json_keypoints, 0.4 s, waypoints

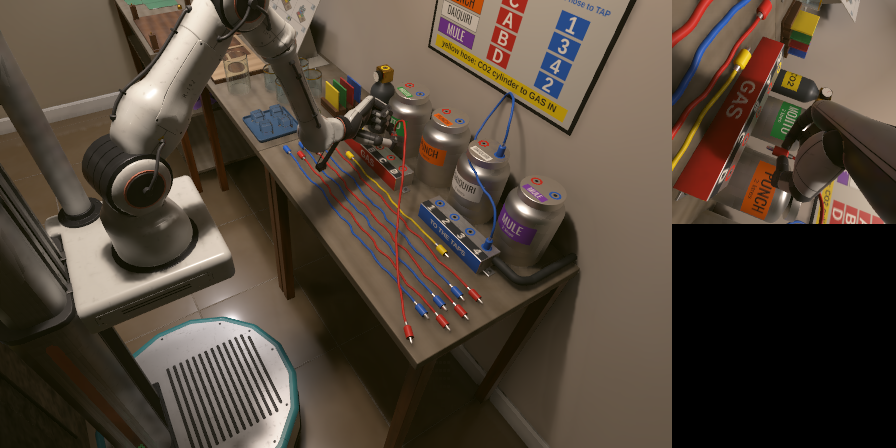R 771 129 128, 83 -45 -33, 48 87 3, 3, tips 25 49 154, 26 81 156, 9 64 88, -14 61 79, -31 60 72. Base. Camera 69 -696 866, 36 59 -72, 87 -50 2
{"arm": {"points": [671.8, 182.4, 167.6, 765.8, 118.6, 127.3, 776.8, 138.4, 127.9], "thumb": [24.9, 48.8, 154.4], "index": [26.0, 81.5, 156.4], "middle": [9.1, 64.1, 88.4], "ring": [-14.3, 61.4, 79.5], "little": [-31.3, 59.6, 71.8]}, "base": [0.0, 0.0, 0.000]}

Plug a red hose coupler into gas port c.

{"arm": {"points": [672.4, 182.5, 129.6, 766.1, 120.0, 87.0, 776.0, 137.9, 87.5], "thumb": [25.6, 58.9, 149.8], "index": [27.8, 71.0, 151.1], "middle": [9.1, 63.7, 88.9], "ring": [-14.4, 61.6, 79.5], "little": [-31.2, 59.7, 71.5]}}
